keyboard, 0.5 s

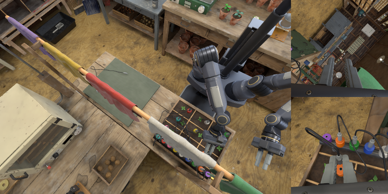R 304 836 0, -22 65 -73, -96 0 29, 11. L 507 744 -56, -44 21 -88, 45 -79 -41, 20. Base. Camera 1018, -5 92 38, 100 5 0

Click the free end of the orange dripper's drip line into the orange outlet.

R> d1 f14 w1 i1 x11
